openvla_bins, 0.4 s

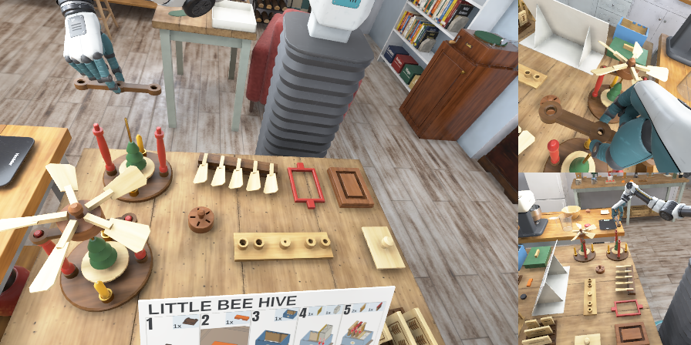R -314 -199 619, 18 62 76, 11 76 -64, 13, tips 15 28 124, 15 67 125, 6 45 63, -10 43 56, -22 42 50. Base. Camera 714, 17 -65 -74

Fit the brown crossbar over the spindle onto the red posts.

127 133 134 128 128 128 0 128 128 128 128 128 128 128 128 128 128 128 128 128 128 128 128 128 128
